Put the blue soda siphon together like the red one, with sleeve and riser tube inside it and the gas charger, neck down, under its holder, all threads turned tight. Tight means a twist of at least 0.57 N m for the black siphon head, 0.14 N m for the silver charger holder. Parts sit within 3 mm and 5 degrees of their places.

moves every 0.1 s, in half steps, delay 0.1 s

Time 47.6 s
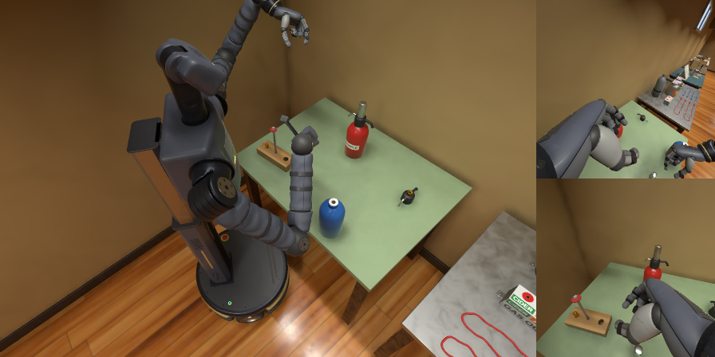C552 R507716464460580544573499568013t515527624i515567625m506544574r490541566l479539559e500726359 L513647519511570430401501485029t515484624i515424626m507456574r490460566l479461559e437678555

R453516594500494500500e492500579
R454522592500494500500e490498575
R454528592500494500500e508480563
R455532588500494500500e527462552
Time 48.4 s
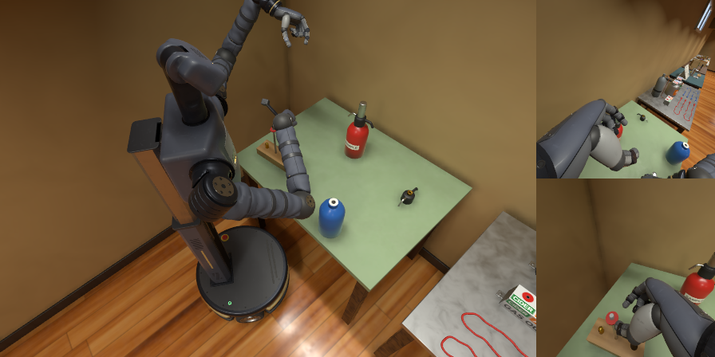C552 R488728501456581539566500575014t515526624i515567625m506544574r490540566l479539560e507715386 L513647519511571430401501485029t515484624i515424626m507456574r490460566l479461559e437678555

R491510516e509482511
hold
R501500498
hold
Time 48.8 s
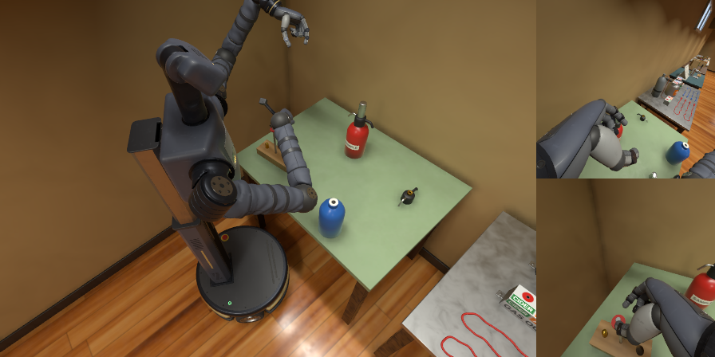C552 R487729504456581538565500576014t515526624i515567625m506544574r490540566l479539560e509711390 L513647519511570430401501485029t515484624i515424626m507456574r490460566l479461559e437678555

hold
hold
R497504501e503496499
R494512501e507492500
R493520503e510486500
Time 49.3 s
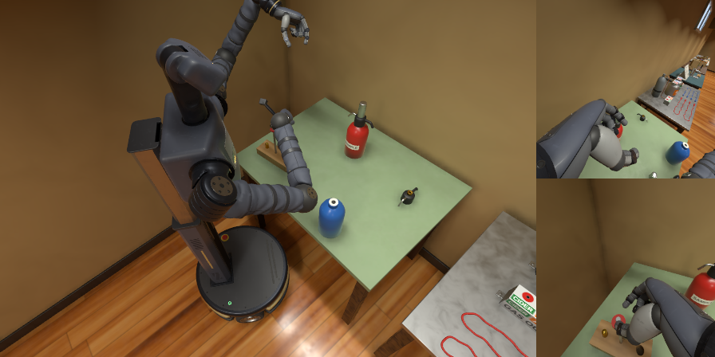C552 R487730504456581538566500576014t515526624i515567625m506544574r490540566l479539560e509711390 L513647519511570430401501485029t515484624i515424626m507456574r490460566l479461559e437678555

R495524504e512484501
R494526505e509488501
R494526505t500504500i500497500e503494502
R495520504i500496500e501498503
